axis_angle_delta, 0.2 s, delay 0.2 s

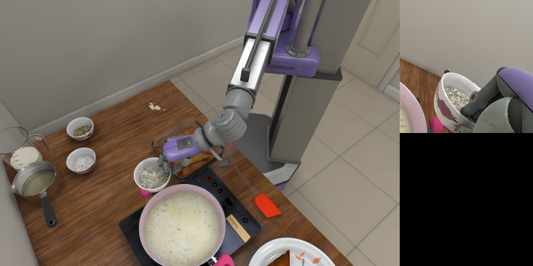R 333 734 224, 32 12 -94, 89 31 34, 0, tips 14 39 121, 23 51 120, 7 52 123, -8 29 64, -17 30 56. Camera 178 1133 929, 10 -61 -78, -99 -16 0

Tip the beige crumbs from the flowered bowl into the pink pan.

position: -7.8 7.2 0.6; rotation: 0.30 0.90 -0.32 12.8; gripper: 0.0; thumb: 1.0 3.1 -1.8; index: -0.3 -1.2 -0.5; middle: -0.2 -1.6 -1.0; ring: 0.0 0.0 -0.1; little: 0.1 0.0 0.1
